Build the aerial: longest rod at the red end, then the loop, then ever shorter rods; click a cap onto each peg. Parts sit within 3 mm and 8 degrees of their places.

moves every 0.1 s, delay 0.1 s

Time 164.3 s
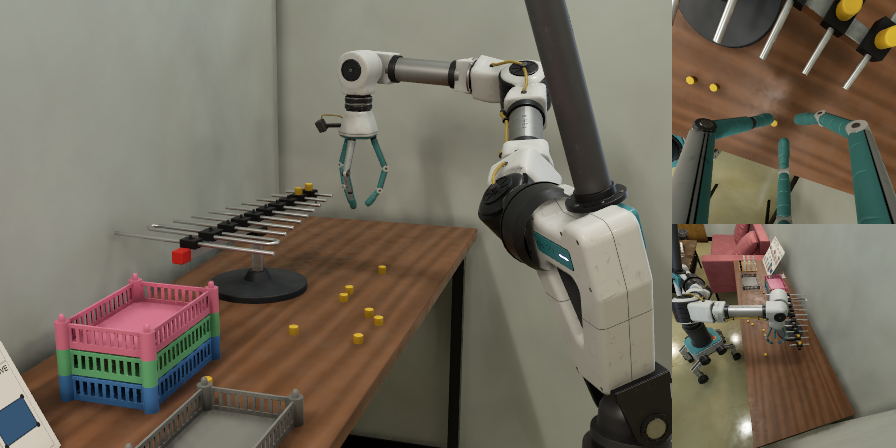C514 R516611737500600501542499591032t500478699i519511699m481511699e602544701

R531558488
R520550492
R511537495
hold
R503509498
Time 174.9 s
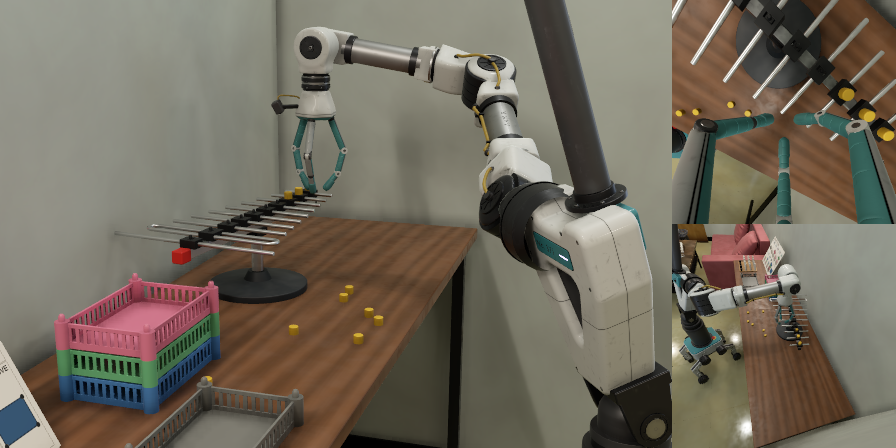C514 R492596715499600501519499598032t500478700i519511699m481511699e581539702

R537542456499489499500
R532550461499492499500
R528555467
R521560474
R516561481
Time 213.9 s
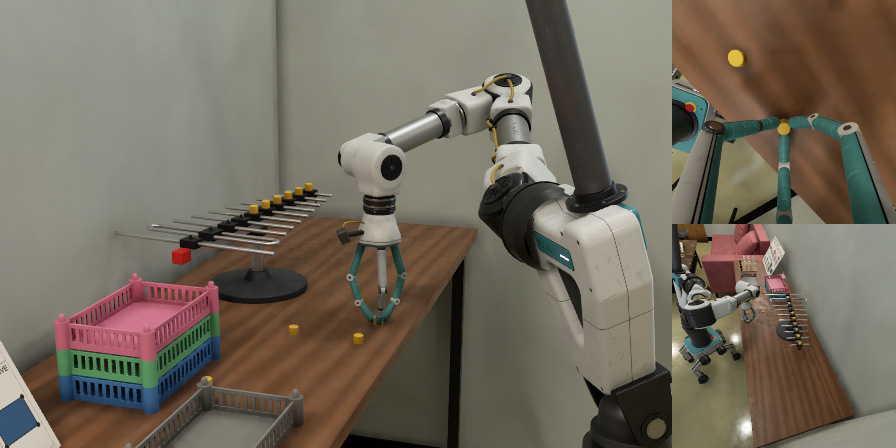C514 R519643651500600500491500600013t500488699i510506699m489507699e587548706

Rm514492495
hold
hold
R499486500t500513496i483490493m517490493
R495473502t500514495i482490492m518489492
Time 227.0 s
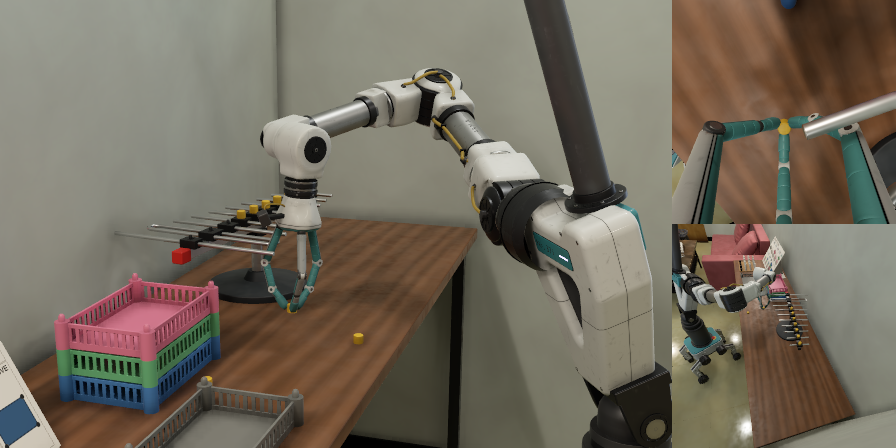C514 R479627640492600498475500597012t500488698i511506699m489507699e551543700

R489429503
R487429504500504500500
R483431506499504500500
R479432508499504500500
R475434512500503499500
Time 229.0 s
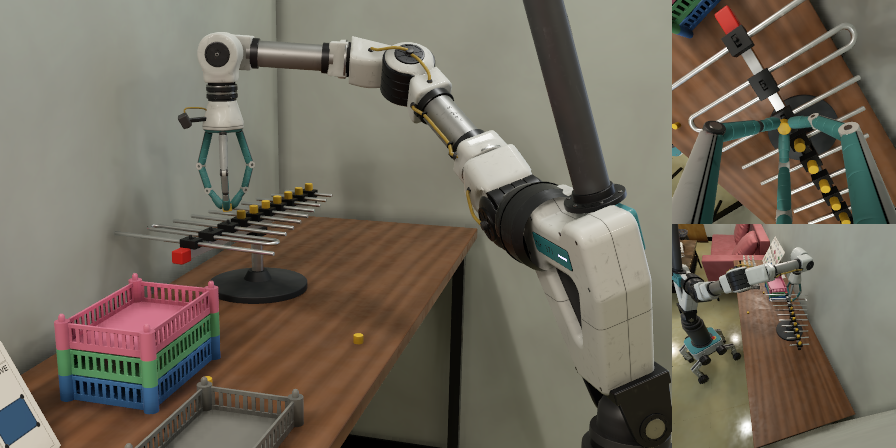C514 R446597682501600500491500600012t500488698i511506699m489507699e536533687

hold
hold
R502499499
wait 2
R502499499
R502500499
R502502499
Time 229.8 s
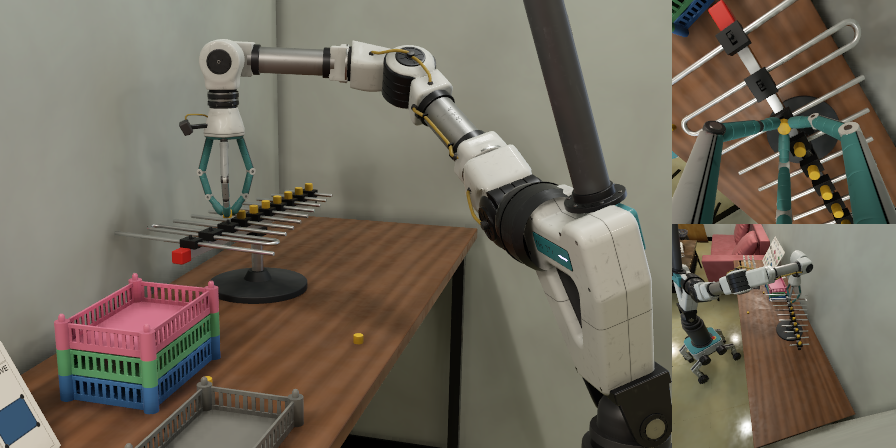C514 R446598682500600500491500600012t500488698i511506699m489507699e536533688

R501504499
R501505499
R501506499
hold
hold
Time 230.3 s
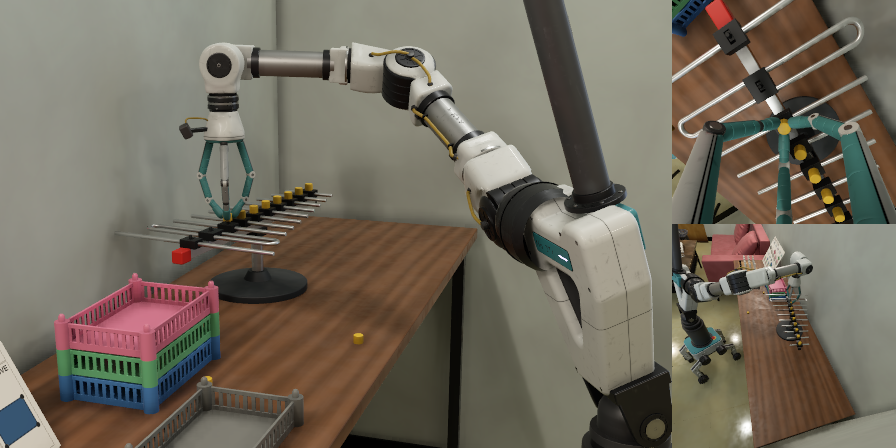C514 R446601682500600500491500600012t500488698i510506699m489507699e536534688

hold
hold
R502503500t500515494i479487490m524487489
R502506500t500525489i467481482m535480481
R502509500t500527488i464479480m538479478
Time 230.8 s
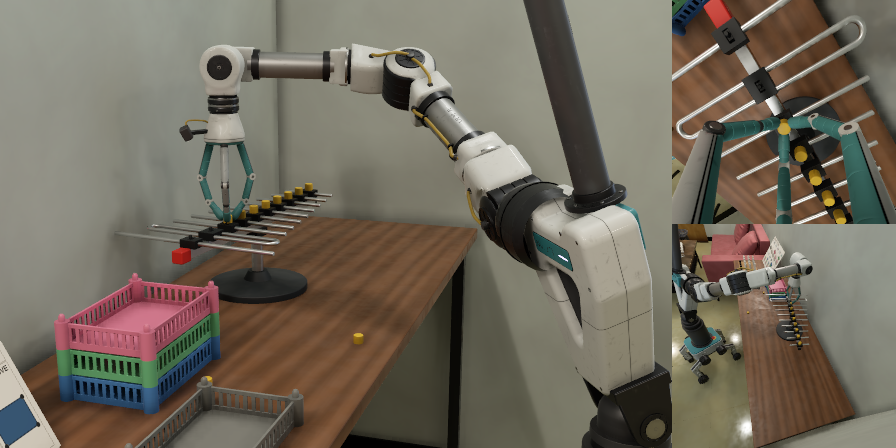C514 R446601682500600500491500600012t500489698i510506698m489507699e536534689

R502512500i464480480m538478478
R501513500
R501514501m537477479
Rt500528488m536478480
hold
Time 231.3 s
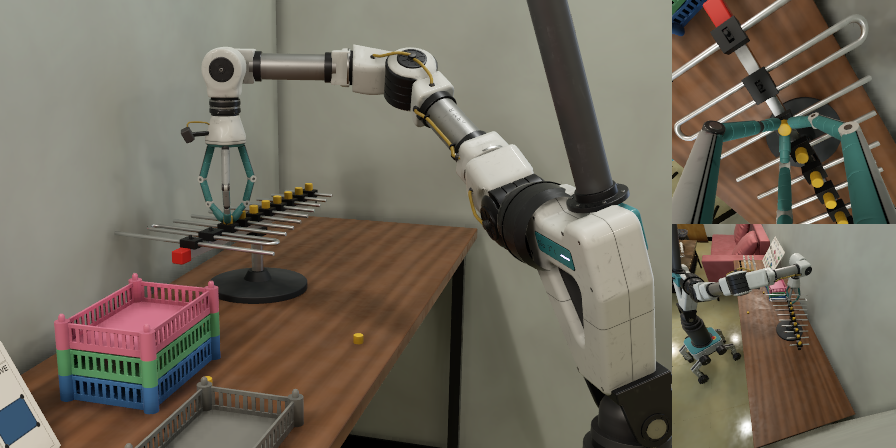C514 R446602682499600500491500600011t500490697i510506698m489508698e536535689

hold
R501506501
R501499500
R501496500
R501494500
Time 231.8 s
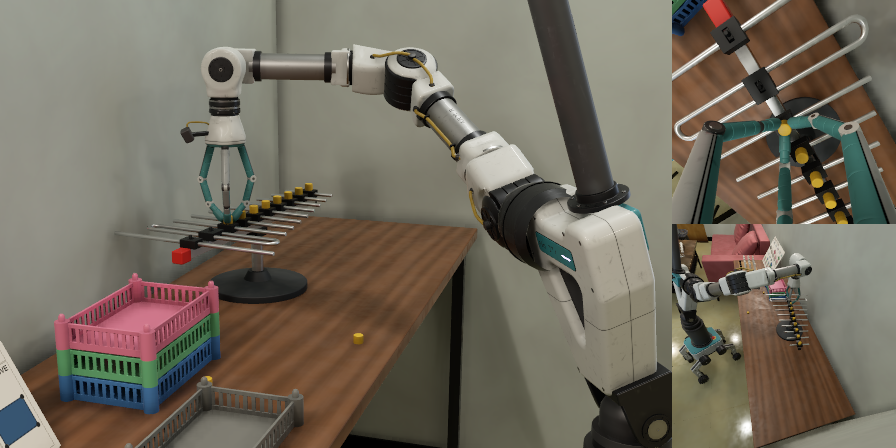C514 R446602682500600500491500600011t500490697i510505698m489507698e536535689

hold
hold
R502495499
hold
hold
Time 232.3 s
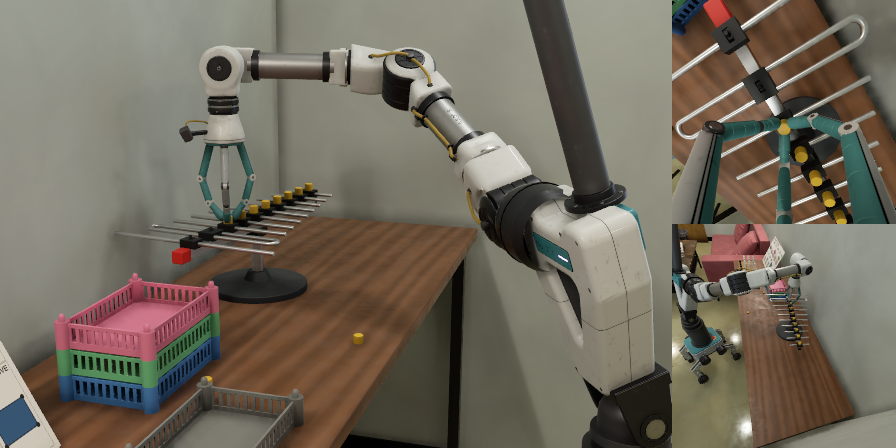C514 R446601682500600500491500600011t500489698i510505698m489507699e536534689

R501496499t500515495i481490492m519489492
R501497499t500499500i499500500m500500501
Ri501500500m499500500
R502495499t500499499i501501499m499501499
R502491499t500499500i501501500m499501499
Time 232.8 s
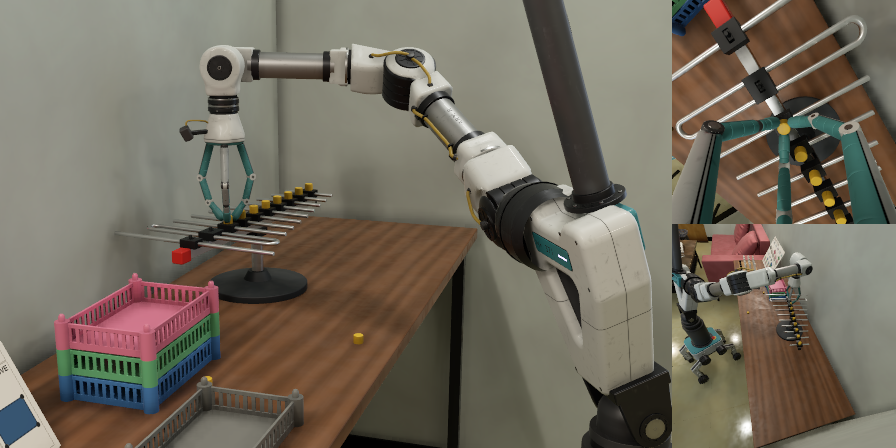C514 R446601682500600500491500600015t500487698i512506698m487508700e536534688

R503484498t500501500i499500500m501500500
R507475494t500495500i505503500m496502500
R514469488t500493501i506504501m495502501
R528471477t500493501i506504501m495502500
R541479467t500496501
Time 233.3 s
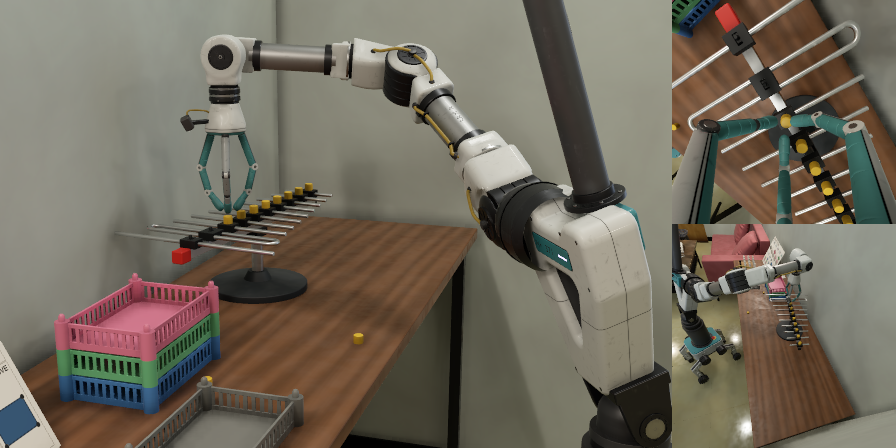C514 R448594680500600500491500600027t500481699i517510699m483510699e539531688

R551491459i502501500
R555501455
R556509454
R556515454t500499500
R555520455
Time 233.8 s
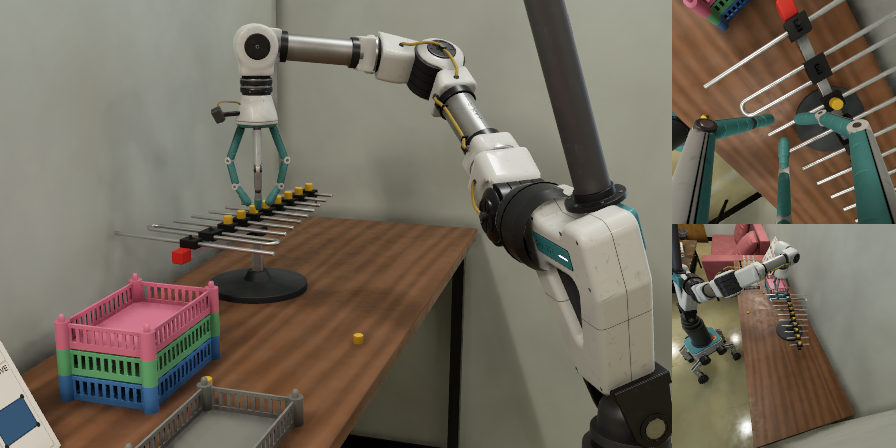C514 R469593662499600500491500600031t500478699i519511699m481511699e553531694

R555524455
R553527456e518514513
R552530457e515513511
R551533458
R549536459
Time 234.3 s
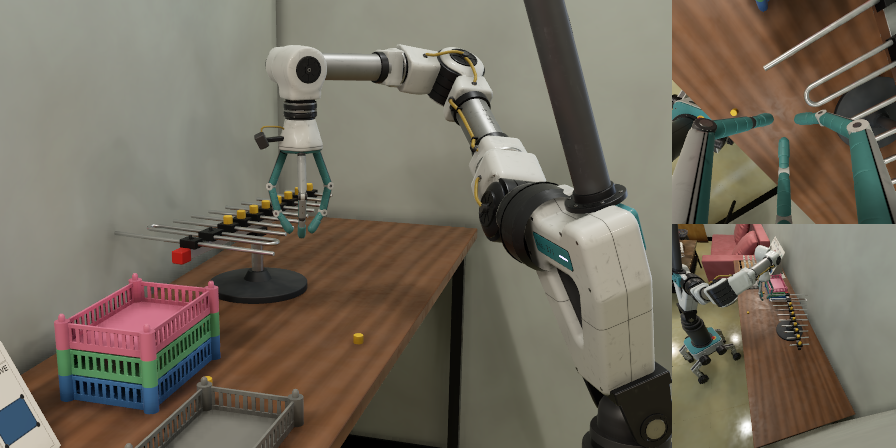C514 R487602647499600500491499600032t500477699i519511699m481511699e561536699

R547540461
R545544463
R540549467
R534552473
R524548480
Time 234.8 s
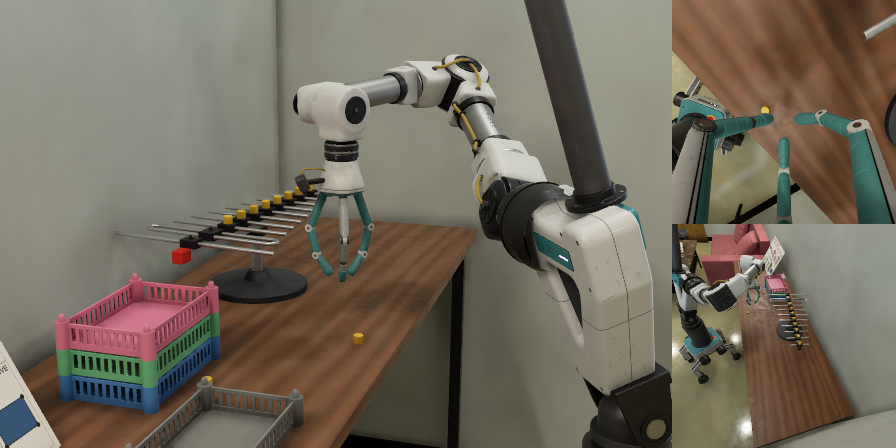C514 R505620632500600501491499600032t500477699i519511699m481511699e561540701

R515539488
R508525493
R504512497
hold
hold
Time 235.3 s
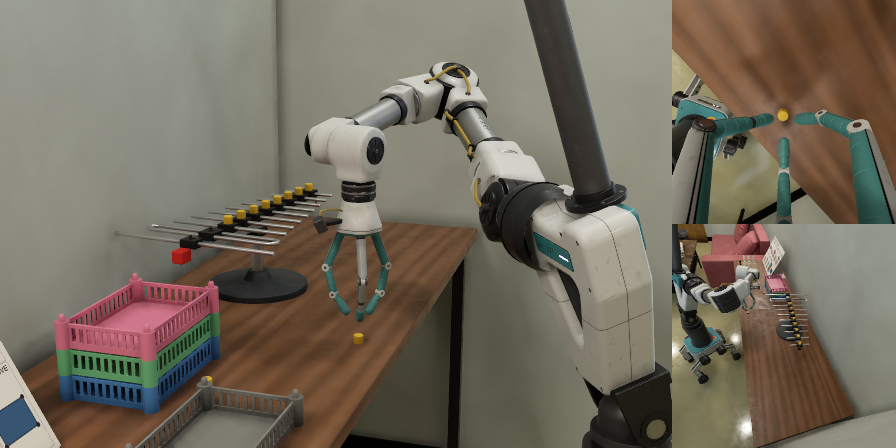C514 R509632628500600500491500600032t500477699i519511699m481511699e558542701

hold
R500506499e498501500
R500514498e494503500
R500522498
R501526498t500502500i499499500m502499500
